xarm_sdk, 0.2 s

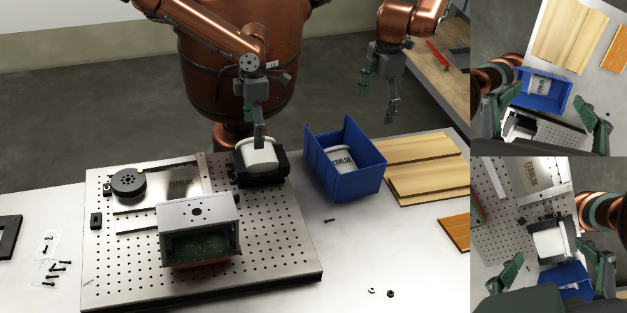R 429 -52 162, 7 0 -100, -100 2 -7, 120. L 452 285 208, 0 0 -100, 99 12 0, 119. Camera 1491 -318 1061, -73 15 -67, 21 98 -1
right.set_servo_cartesian([429.0, -51.9, 161.5, -175.9, 0.0, -91.3])
right.set_gripper_position(739)
left.set_servo_cartesian([451.6, 284.9, 208.0, -179.8, -0.3, 97.0])
left.set_gripper_position(733)

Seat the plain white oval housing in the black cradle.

right.set_servo_cartesian([435.9, -83.7, 194.3, -176.1, -0.1, -91.3])
left.set_servo_cartesian([451.8, 284.2, 207.9, -179.9, -0.4, 96.9])
